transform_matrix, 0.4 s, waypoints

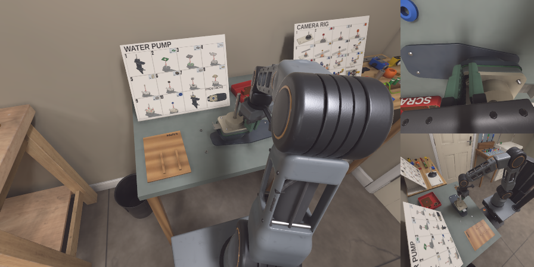R 430 -144 96, 2 2 -100, -25 97 2, 9. Base. Head -14 49. Camera 15 147 590, 64 -16 -75, -25 -97 0
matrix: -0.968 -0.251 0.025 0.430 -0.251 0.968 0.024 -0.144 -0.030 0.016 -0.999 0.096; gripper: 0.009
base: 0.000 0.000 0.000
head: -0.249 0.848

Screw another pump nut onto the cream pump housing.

matrix: -0.960 0.279 0.025 0.432 0.279 0.960 0.026 -0.137 -0.016 0.031 -0.999 0.097; gripper: 0.000
